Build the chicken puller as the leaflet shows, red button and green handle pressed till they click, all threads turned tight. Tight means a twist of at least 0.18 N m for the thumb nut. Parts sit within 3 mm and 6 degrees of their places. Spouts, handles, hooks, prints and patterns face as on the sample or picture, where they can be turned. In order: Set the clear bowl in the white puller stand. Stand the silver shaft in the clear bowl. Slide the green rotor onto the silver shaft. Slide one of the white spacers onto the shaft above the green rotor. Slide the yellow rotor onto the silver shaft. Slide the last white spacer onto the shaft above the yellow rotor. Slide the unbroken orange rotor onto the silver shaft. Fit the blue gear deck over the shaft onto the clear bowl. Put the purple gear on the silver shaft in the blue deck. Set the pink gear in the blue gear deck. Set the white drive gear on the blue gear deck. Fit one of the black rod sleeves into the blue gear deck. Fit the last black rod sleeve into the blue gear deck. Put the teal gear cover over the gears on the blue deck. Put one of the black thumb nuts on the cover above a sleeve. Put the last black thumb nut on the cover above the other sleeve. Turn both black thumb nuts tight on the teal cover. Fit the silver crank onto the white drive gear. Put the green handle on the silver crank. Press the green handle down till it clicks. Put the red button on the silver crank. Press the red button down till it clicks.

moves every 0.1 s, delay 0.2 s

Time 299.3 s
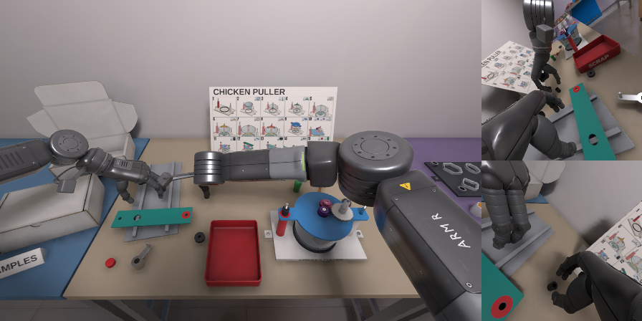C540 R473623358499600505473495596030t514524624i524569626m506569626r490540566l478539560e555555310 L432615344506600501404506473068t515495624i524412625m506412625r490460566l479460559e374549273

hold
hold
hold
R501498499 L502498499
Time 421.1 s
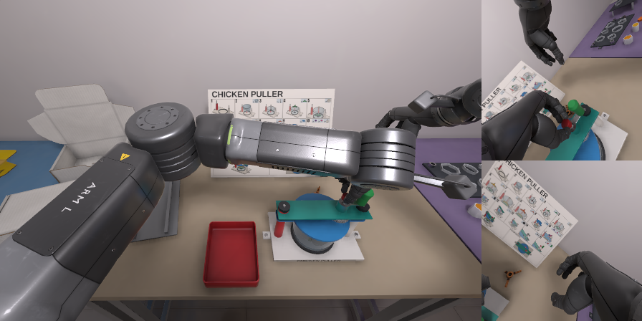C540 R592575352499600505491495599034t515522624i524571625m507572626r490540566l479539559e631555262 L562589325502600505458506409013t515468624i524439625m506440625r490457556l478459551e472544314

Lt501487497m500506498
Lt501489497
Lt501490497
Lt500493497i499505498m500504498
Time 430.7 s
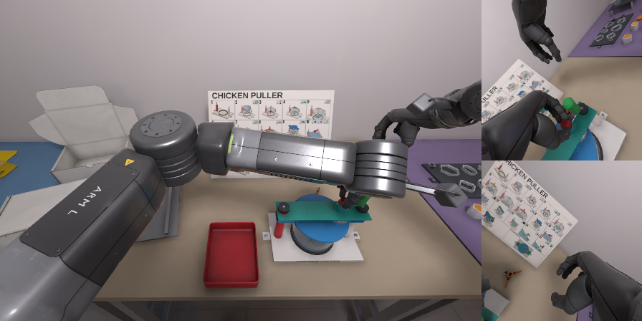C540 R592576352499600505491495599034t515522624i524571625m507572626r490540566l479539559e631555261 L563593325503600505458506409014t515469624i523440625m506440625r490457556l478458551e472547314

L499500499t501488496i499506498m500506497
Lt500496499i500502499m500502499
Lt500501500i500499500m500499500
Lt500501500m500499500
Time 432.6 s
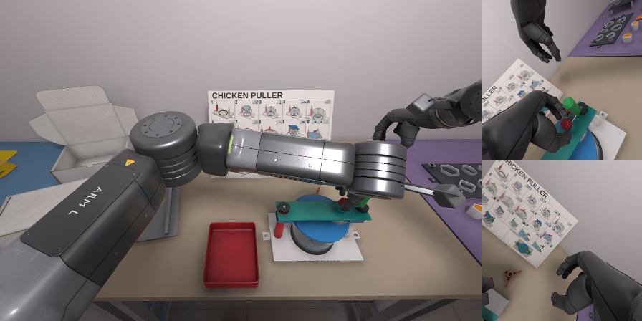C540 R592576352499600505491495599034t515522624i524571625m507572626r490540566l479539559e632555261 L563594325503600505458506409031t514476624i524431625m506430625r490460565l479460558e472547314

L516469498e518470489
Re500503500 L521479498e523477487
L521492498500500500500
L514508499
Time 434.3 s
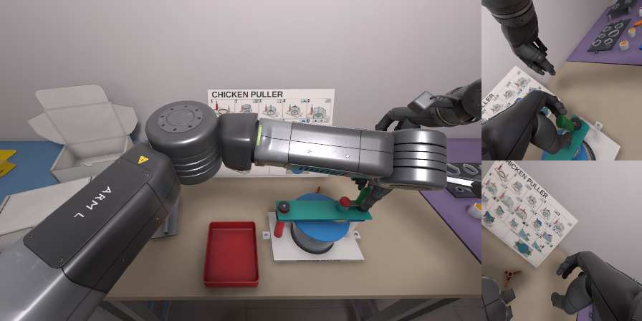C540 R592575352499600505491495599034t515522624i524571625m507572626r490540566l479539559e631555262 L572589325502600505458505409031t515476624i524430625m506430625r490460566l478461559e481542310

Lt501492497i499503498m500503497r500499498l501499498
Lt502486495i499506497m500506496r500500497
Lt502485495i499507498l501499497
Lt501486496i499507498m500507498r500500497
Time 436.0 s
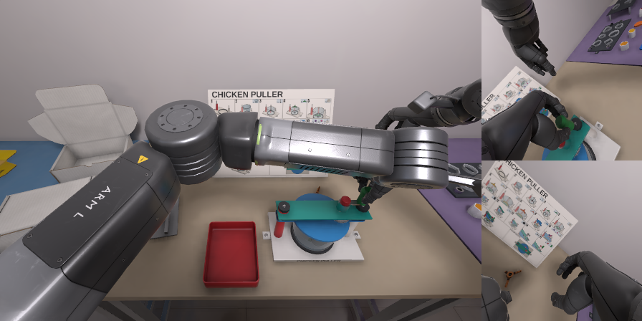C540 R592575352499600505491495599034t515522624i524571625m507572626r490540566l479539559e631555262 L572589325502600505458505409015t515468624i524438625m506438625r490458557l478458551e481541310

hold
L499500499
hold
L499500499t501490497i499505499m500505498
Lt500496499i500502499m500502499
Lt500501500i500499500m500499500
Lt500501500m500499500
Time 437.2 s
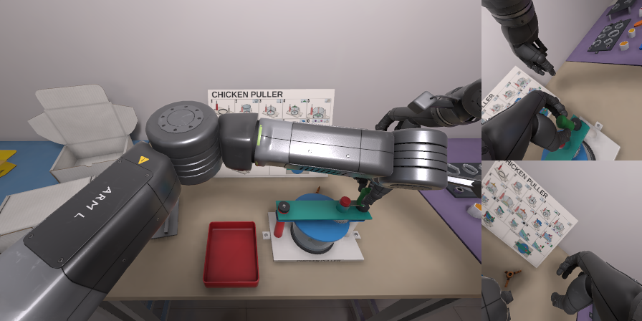C540 R592575352499600505491495599034t515522624i524571625m507572626r490540566l479539559e631555262 L573589325502600505458505409022t515471624i524434625m506435625r489458556l478458551e481542310

Lm500498500r500501505l501501504
Ll501502504
Lr500500502l501501503
Lr500500502
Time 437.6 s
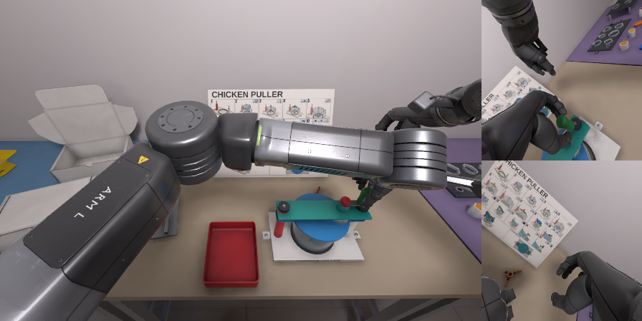C540 R592575352499600505491495599034t515522624i524571625m507572626r490540566l479539559e631555262 L572589325502600505458505409033t515477624i524429625m506429625r490460562l478460555e481542310

Lr500500502l500500502
Lr500500502
L499497499r500500502l500500501
L499491499l500500501
L498482498
L493475497e499483498
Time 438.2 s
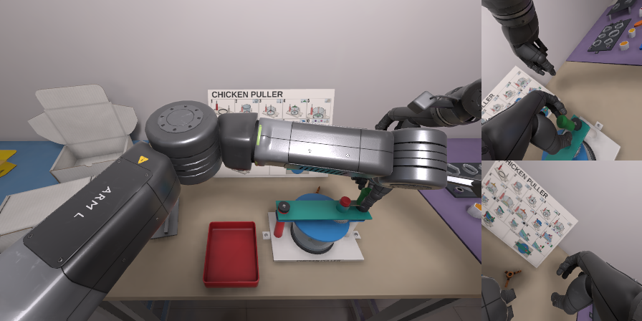C540 R592575352499600505491495599034t515522624i524571625m507572626r490540566l479539559e631555262 L572589325502600505458505409033t515477624i524429625m506429625r490460565l479461559e481542310

L486472495t500504500i500496500m500496500e491483501
L470478490t500510500i500490500m500491500e476480506
L454487485t500513500i500487500m500488500e463478509
L444495484e454482510
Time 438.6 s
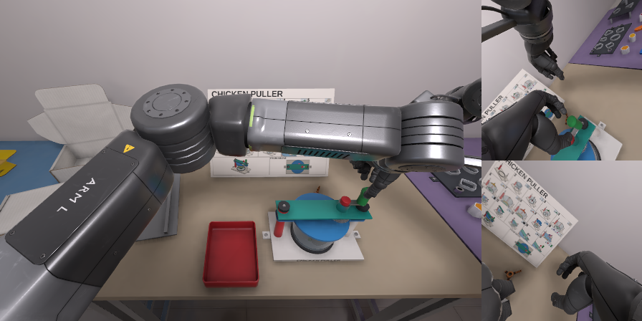C540 R592575352499600505491495599034t515522624i524571625m507572626r490540566l479539559e631555262 L569579324503600505458506409037t515479624i524427625m506426625r490460566l478461559e478536310

L441499482e453490509
L440501481
L443501481
L449501483
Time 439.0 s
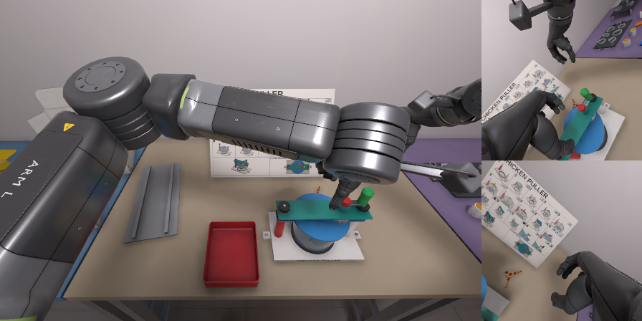C540 R592575352499600505491495599034t515522624i524571625m507572626r490540566l479539559e632555262 L546577317503600505458506409060t515490624i524416625m506416625r490460566l478461559e460529314

L458502486
L471501491
L484500495
L492500497
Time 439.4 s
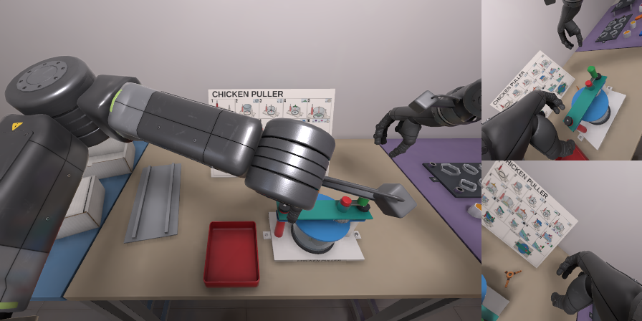C540 R592575352499600505491495599034t515522624i524571625m507572626r490540566l479539559e632555262 L527578311503600505458506409060t515491624i524416625m506416625r490460566l478461559e443529315

L496499498
hold
hold
hold
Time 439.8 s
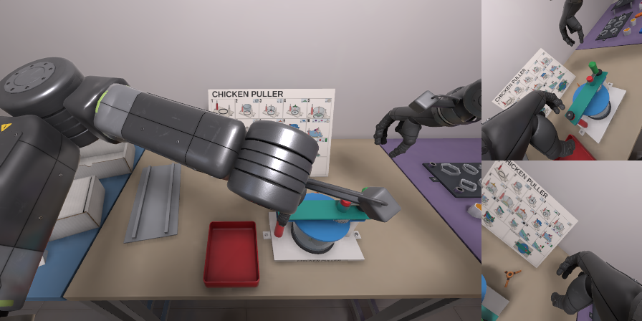C540 R592575352499600505491495599034t515522624i524571625m507572626r490540566l479539559e632555261 L524578310503600505458505409060t515491624i524416625m506416625r490460566l478461559e439529315

hold
hold
hold
hold
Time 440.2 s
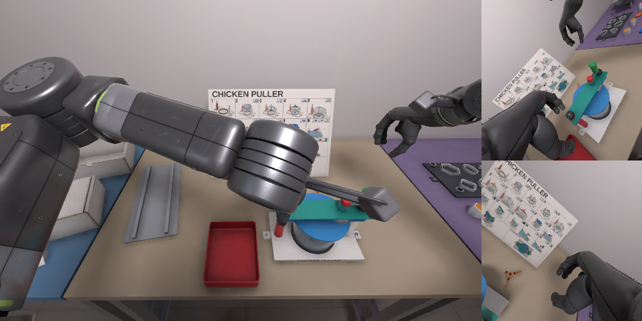C540 R592575352499600505491495599034t515522624i524571625m507572626r490540566l479539559e632555261 L524578310502600505458505409060t515491624i524416625m506416625r490460566l478461559e439529315

hold
hold
hold
hold
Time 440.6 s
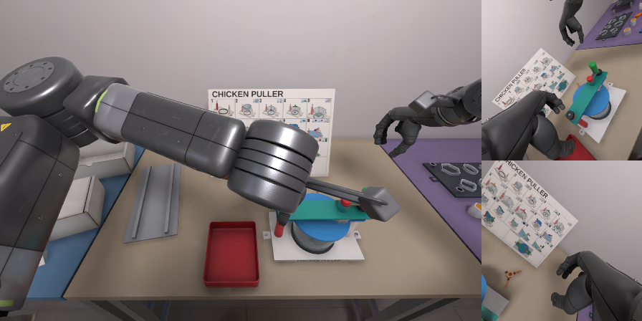C540 R592575352499600505491495599034t515522624i524571625m507572626r490540566l479539559e632555261 L524578310502600505458505409060t515491624i524416625m506416625r490460566l478461559e439529315

done
